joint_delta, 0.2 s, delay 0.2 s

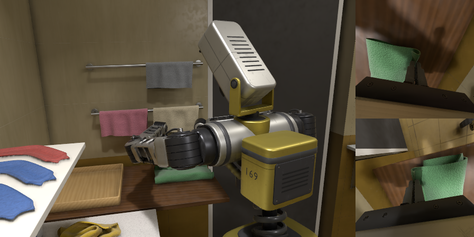R joints 82 23 -93 76 74 -79 -17, 547 -109 50, 17 -5 -98, -94 29 -18, 3. L joints 73 12 -72 56 64 -83 -67, 600 84 52, 17 -5 -98, 94 -30 18, 4. Torso joints 412. Base. Camera -528 501 571, 89 -41 -23, -42 -91 -3

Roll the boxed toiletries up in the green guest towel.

R492494495485488511496497 L492495499489491520500502 B500500500
